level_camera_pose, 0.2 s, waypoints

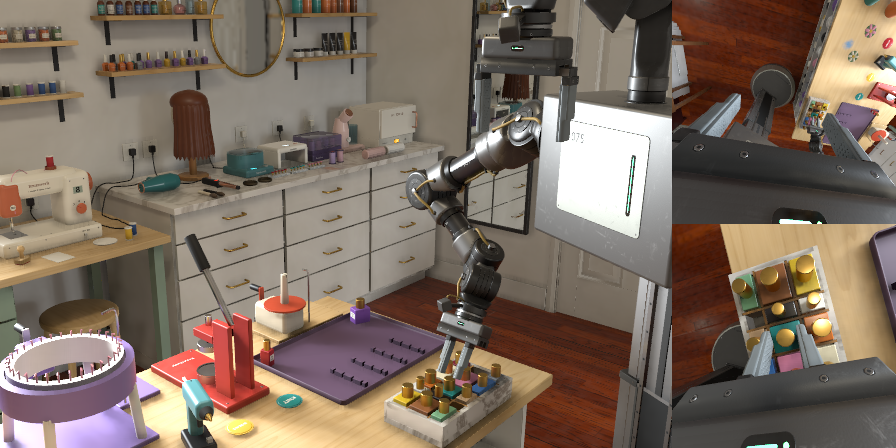R 250 776 1464, -35 87 -35, -70 0 71, 33. L 252 157 989, 0 100 0, -74 0 68, 110. Base. Camera 881, 0 28 96, 100 1 0
R563694616465587465430500571033 L563539497500600500426500568110 B500500500

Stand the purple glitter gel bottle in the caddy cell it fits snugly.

R562684618463587468435500576033
